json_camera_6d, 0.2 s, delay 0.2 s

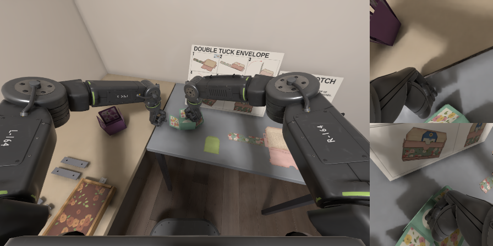R 10 -23 681, -60 52 60, 79 31 53, 0, tips 18 37 67, 15 38 104, 5 36 62, -8 33 56, -19 32 50. L -98 -11 683, 65 43 63, 76 -46 -47, 0, tips 17 -38 67, 15 -40 105, 5 -36 62, -8 -34 56, -19 -33 50. Base. Head 0 50. Camera 533, 0 -64 -77
{"right": {"position": [0.010, -0.023, 0.681], "rotation": [-0.090, -0.797, 0.597, 0.792, 0.306, 0.528], "gripper": 0.000, "thumb": [0.018, 0.037, 0.067], "index": [0.015, 0.038, 0.104], "middle": [0.005, 0.036, 0.062], "ring": [-0.008, 0.033, 0.056], "little": [-0.019, 0.032, 0.050]}, "left": {"position": [-0.098, -0.011, 0.683], "rotation": [-0.087, -0.778, 0.622, 0.755, -0.458, -0.468], "gripper": 0.000, "thumb": [0.017, -0.038, 0.067], "index": [0.015, -0.040, 0.105], "middle": [0.005, -0.036, 0.062], "ring": [-0.008, -0.034, 0.056], "little": [-0.019, -0.033, 0.050]}, "base": [0.000, 0.000, 0.000], "head": [0.002, 0.874]}

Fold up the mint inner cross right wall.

{"right": {"position": [0.008, -0.011, 0.694], "rotation": [-0.089, -0.798, 0.596, 0.791, 0.307, 0.529], "gripper": 0.000, "thumb": [0.018, 0.037, 0.067], "index": [0.015, 0.039, 0.104], "middle": [0.005, 0.036, 0.062], "ring": [-0.009, 0.033, 0.056], "little": [-0.018, 0.033, 0.051]}, "left": {"position": [-0.098, -0.011, 0.683], "rotation": [-0.087, -0.778, 0.622, 0.756, -0.458, -0.468], "gripper": 0.000, "thumb": [0.017, -0.038, 0.068], "index": [0.014, -0.041, 0.105], "middle": [0.005, -0.036, 0.063], "ring": [-0.008, -0.034, 0.056], "little": [-0.019, -0.032, 0.050]}, "base": [0.000, 0.000, 0.000], "head": [0.001, 0.874]}
